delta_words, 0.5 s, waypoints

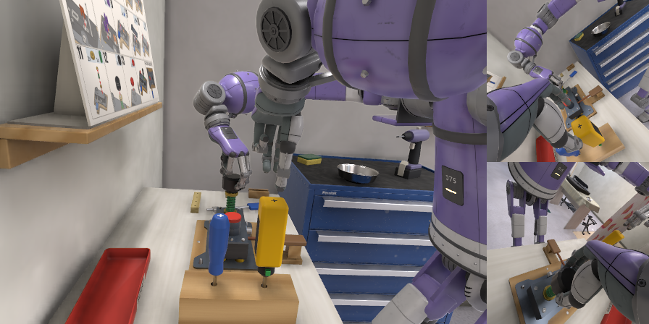R -6 247 720, 0 100 -1, 64 -1 -77, 45, tips 15 16 124, 24 76 125, 6 76 125, -10 43 56. L 62 131 439, 0 100 0, 6 0 -100, 66, tips 15 -6 124, 24 -87 125, 6 -87 125, -10 -40 66. Base. Camera 403, 2 26 96, 100 -9 0

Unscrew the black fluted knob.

R left 1 cw 22 open 8t500497500i500505500m500505500r500498500 L right 0 open 1t500500500i500500500m500500500r500500500 B500500500
